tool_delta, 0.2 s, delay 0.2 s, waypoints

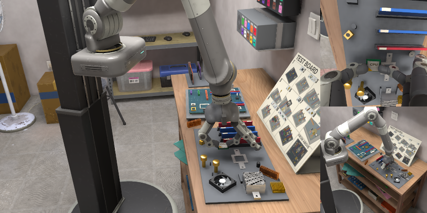R 176 668 980, 5 100 0, 100 -5 -3, 22, tips 0 -25 158, 30 112 167, 0 21 160, -30 113 167. Base. Camera 717, -3 46 89, 100 7 0

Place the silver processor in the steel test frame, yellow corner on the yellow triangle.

R570509481500498533497t500501500i500504497m500498499r500504497 B500500500
